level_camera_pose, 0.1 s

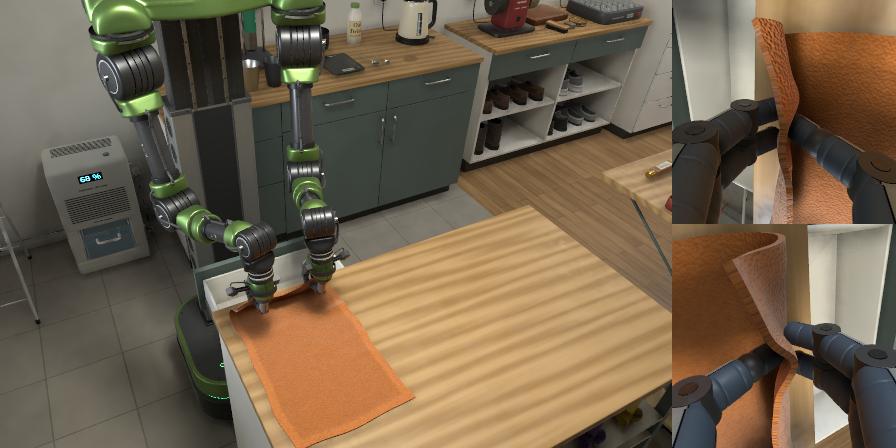R -184 1053 1004, -21 89 41, -40 -46 79, 0, tips 0 -7 143, 12 9 146, -12 9 146. L -41 1053 1075, -20 89 40, 40 45 -80, 0, tips 0 9 144, 12 -7 147, -12 -7 146. Base. Camera 1901, 1 62 78, 100 -2 0
R454763501479589541460454579000t500500500i500500500m500500500 L490763519480589540540545420000t500500500i500500500m500500500 B500500500

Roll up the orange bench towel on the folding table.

R455765499472579555464439570000t500503499i500495498m500496498 L491765517472580554536560429000t500495498i500506497m500506497
